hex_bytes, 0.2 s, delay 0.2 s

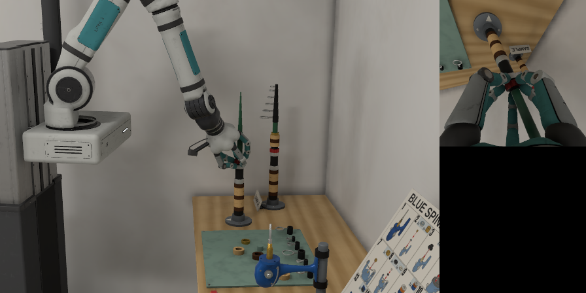R 58 481 1728, 44 76 49, 50 -65 56, 28, tips 0 -20 145, 19 -4 145, 14 15 145, -15 20 147, -22 -8 147. Camera 681, 0 25 97, 100 -1 0

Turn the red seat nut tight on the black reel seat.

7E280581280C9BE5F4ACD80075780D8A97AE80284488E8017C78507F479B7E6800
